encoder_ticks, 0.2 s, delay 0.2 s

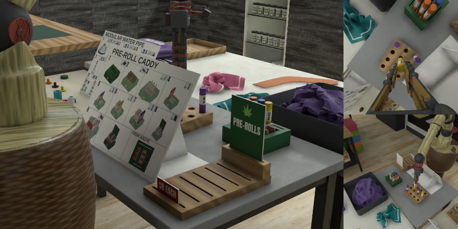R joints -32 33 20 77 0 51 -116, 605 358 201, 0 0 -100, -53 -85 0, 20. Torso joints 330. Base. Camera -61 -1024 598, 39 85 -35, 91 -42 0
1685,2421,2271,2921,2048,2625,730,20,330,0,0,2048

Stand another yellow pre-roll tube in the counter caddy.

1730,2410,2267,2923,2048,2639,685,15,330,0,0,2048
